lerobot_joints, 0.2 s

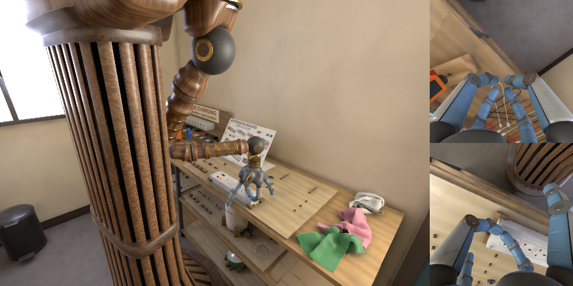R joints 76 -40 -40 128 -24 -95 -104, 346 -260 59, 0 0 -100, 52 85 0, 2, tips 0 -11 163, 121 0 175, 0 11 163, -121 0 174. L joints 89 79 -117 93 76 -64 0, 495 653 129, 0 0 -100, -98 18 0, 24, tips 0 22 179, 21 0 179, 0 -21 179, -22 0 179. Torso joints 510. Camera -393 -626 677, 72 58 -37, 63 -78 0
{"right_j1.pos": 76.1, "right_j2.pos": -40.2, "right_j3.pos": -39.8, "right_j4.pos": 128.1, "right_j5.pos": -24.3, "right_j6.pos": -94.7, "right_j7.pos": -104.4, "right_grip.pos": 1, "right_thumb_x.pos": 0.0, "right_thumb_y.pos": -10.6, "right_thumb_z.pos": 162.8, "right_index_x.pos": 121.1, "right_index_y.pos": -0.2, "right_index_z.pos": 174.6, "right_middle_x.pos": -0.3, "right_middle_y.pos": 10.6, "right_middle_z.pos": 163.4, "right_ring_x.pos": -121.3, "right_ring_y.pos": -0.3, "right_ring_z.pos": 174.1, "left_j1.pos": 88.8, "left_j2.pos": 79.3, "left_j3.pos": -117.5, "left_j4.pos": 93.5, "left_j5.pos": 76.0, "left_j6.pos": -63.9, "left_j7.pos": 0.4, "left_grip.pos": 12, "left_thumb_x.pos": 0.0, "left_thumb_y.pos": 21.7, "left_thumb_z.pos": 179.1, "left_index_x.pos": 21.2, "left_index_y.pos": -0.1, "left_index_z.pos": 178.7, "left_middle_x.pos": 0.2, "left_middle_y.pos": -21.4, "left_middle_z.pos": 178.9, "left_ring_x.pos": -21.6, "left_ring_y.pos": 0.1, "left_ring_z.pos": 178.7, "t1.pos": 510.0}

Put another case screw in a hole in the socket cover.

{"right_j1.pos": 76.4, "right_j2.pos": -40.0, "right_j3.pos": -39.1, "right_j4.pos": 128.7, "right_j5.pos": -22.4, "right_j6.pos": -95.6, "right_j7.pos": -105.4, "right_grip.pos": 0, "right_thumb_x.pos": 0.0, "right_thumb_y.pos": -7.8, "right_thumb_z.pos": 159.9, "right_index_x.pos": 121.3, "right_index_y.pos": -0.2, "right_index_z.pos": 174.6, "right_middle_x.pos": -0.1, "right_middle_y.pos": 4.6, "right_middle_z.pos": 159.3, "right_ring_x.pos": -121.2, "right_ring_y.pos": -0.3, "right_ring_z.pos": 174.2, "left_j1.pos": 88.9, "left_j2.pos": 79.3, "left_j3.pos": -117.5, "left_j4.pos": 93.5, "left_j5.pos": 76.0, "left_j6.pos": -63.9, "left_j7.pos": 0.3, "left_grip.pos": 12, "left_thumb_x.pos": 0.0, "left_thumb_y.pos": 21.7, "left_thumb_z.pos": 179.1, "left_index_x.pos": 20.7, "left_index_y.pos": -0.2, "left_index_z.pos": 178.4, "left_middle_x.pos": 0.2, "left_middle_y.pos": -21.6, "left_middle_z.pos": 178.9, "left_ring_x.pos": -21.6, "left_ring_y.pos": 0.0, "left_ring_z.pos": 178.7, "t1.pos": 509.9}
